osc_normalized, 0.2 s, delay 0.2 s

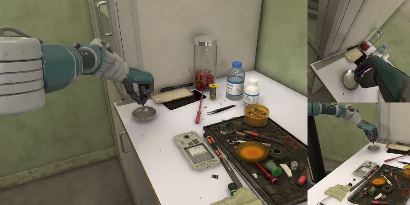R 570 -65 64, 11 9 -99, 93 33 13, 0, tips 15 40 124, 25 56 126, 6 50 124, -10 41 61, -21 40 55. Camera 398 -757 447, 26 83 -49, 94 -33 -8

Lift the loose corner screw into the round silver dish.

[0.047, -0.145, 0.002, 0.000, 0.000, 0.000, 1.00, 0.000, 0.000, 0.000, 0.000, 0.000, 0.000, 0.000, 0.000, 0.000, 0.000, 0.000, 0.000, 0.000, 0.000, 0.000]
